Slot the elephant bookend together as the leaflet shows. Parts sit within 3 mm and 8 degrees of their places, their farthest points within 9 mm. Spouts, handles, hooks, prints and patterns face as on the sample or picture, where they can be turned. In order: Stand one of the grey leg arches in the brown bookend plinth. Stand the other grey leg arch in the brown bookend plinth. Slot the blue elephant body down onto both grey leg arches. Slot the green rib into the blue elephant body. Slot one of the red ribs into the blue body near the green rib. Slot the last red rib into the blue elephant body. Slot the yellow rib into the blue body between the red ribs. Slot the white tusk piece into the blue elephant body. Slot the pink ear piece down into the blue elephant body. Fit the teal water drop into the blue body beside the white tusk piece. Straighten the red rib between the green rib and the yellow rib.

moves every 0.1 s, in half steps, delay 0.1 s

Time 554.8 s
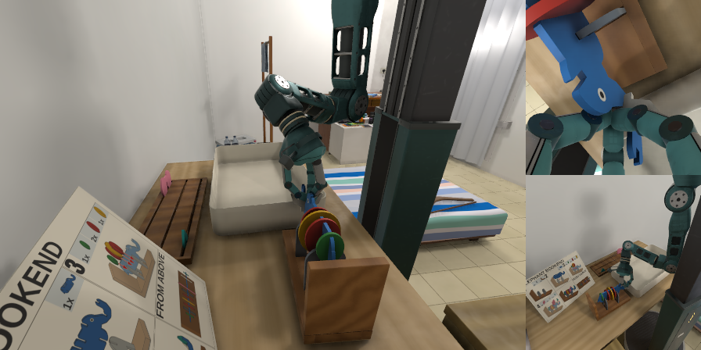C525 R525569369518598493446515583000t500491651i506504650m492504652e560527422

R501498502
R501506502
R501512502t500496501i506503502m499501501
R501514502t500499501i503502502m502499501
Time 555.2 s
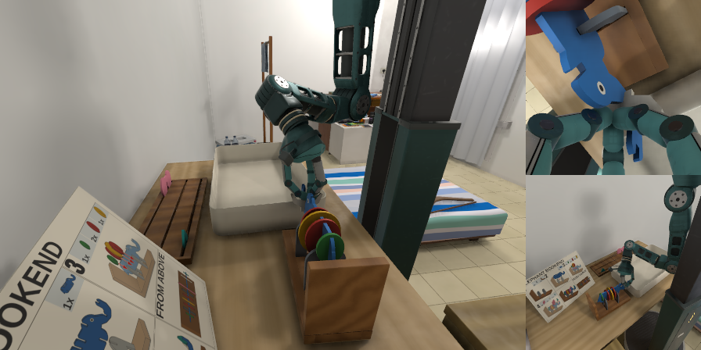C525 R525570369518598491447517583002t500489652i506504650m492505652e561527422

R501518504i504502503
R501520502i504502503
R502524499t500502500
R502526499t500503500
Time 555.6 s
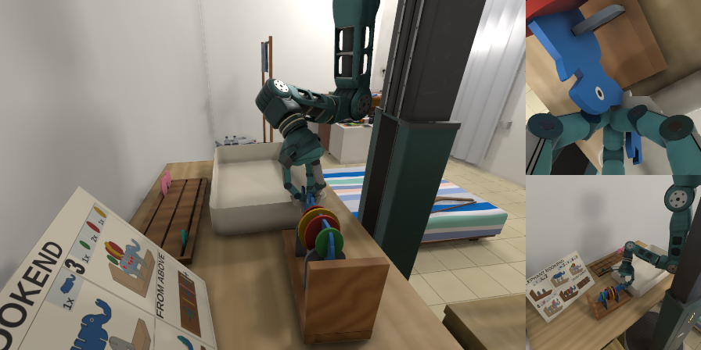C525 R525572369517598491447517583000t500489653i504502648m492505654e562526422

R503528503t500501500
R503524503t500499500i505503505
hold
Rt500500499
